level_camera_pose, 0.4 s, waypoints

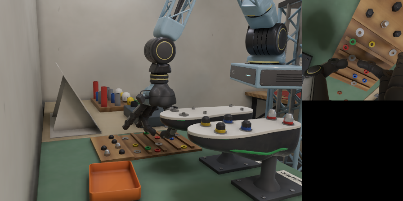R 27 268 821, 0 100 0, -75 0 66, 24, tips 0 -25 158, 30 125 157, 0 22 160, -30 120 161. Camera 316, 0 18 98, 100 -1 0
R507567455500600500425500566024t500500500i500500500m500500500r500500500

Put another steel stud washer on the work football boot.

R507574455500600500425500566023m500500501r500504496
